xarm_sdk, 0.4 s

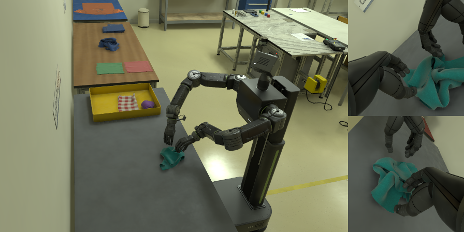R 567 -85 64, 0 1 -100, 42 91 1, 39, tips 13 13 105, 18 65 105, 4 65 105, -11 66 102, -24 68 92. L 541 23 82, 31 2 -95, -95 -5 -31, 32, tips 13 -17 105, 17 -62 105, 3 -62 105, -11 -62 102, -23 -64 92. Base. Camera 1027 1279 1236, -27 -78 -56, -96 28 6
right.set_servo_cartesian([566.6, -84.8, 64.3, 179.2, -0.1, 155.2])
right.set_gripper_position(416)
right.move_thumb(12.6, 13.3, 104.8)
right.move_index(17.8, 65.3, 105.3)
right.move_middle(3.6, 65.4, 105.1)
right.move_ring(-10.6, 65.7, 102.3)
right.move_little(-23.6, 67.7, 91.9)
left.set_servo_cartesian([540.6, 23.0, 81.7, -161.7, 0.0, -86.9])
left.set_gripper_position(340)
left.move_thumb(12.7, -17.0, 104.7)
left.move_index(17.5, -61.8, 105.5)
left.move_middle(3.4, -61.8, 105.2)
left.move_ring(-10.6, -62.3, 102.4)
left.move_little(-23.0, -64.1, 91.9)
base.move(0.0, 0.0, 0.0)

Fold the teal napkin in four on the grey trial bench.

right.set_servo_cartesian([566.4, -84.2, 52.8, 179.2, -0.1, 155.1])
right.set_gripper_position(420)
right.move_thumb(12.7, 12.8, 104.8)
right.move_index(17.8, 65.5, 105.3)
right.move_middle(3.6, 65.2, 105.1)
right.move_ring(-10.6, 65.8, 102.4)
right.move_little(-23.6, 67.1, 91.9)
left.set_servo_cartesian([546.8, 23.7, 59.0, -161.7, 0.0, -86.9])
left.set_gripper_position(337)
left.move_thumb(12.5, -16.9, 104.7)
left.move_middle(3.4, -61.7, 105.3)
left.move_ring(-10.6, -62.2, 102.4)
left.move_little(-23.0, -63.9, 91.9)
base.move(0.0, 0.1, 0.0)
